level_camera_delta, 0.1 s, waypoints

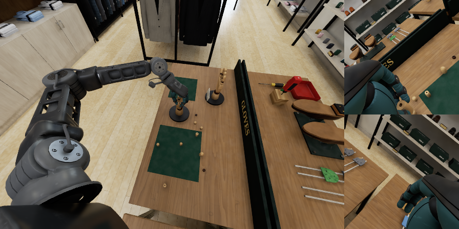R 484 398 -280, 0 100 1, 100 0 -6, 56, tips 15 11 124, 24 82 125, 6 82 125, -10 41 66. L 37 532 429, 3 100 -1, -94 3 34, 9, tips 15 -35 124, 24 -60 125, 6 -57 125, -10 -43 56. Base. Head 53 56. Camera 1521, 0 83 56, 100 0 0

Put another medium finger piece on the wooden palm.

R500500500500500500501t500500500r500500500 L504480527501505500491t500490497i499505498m500506497r500500500 B500500499 E497500
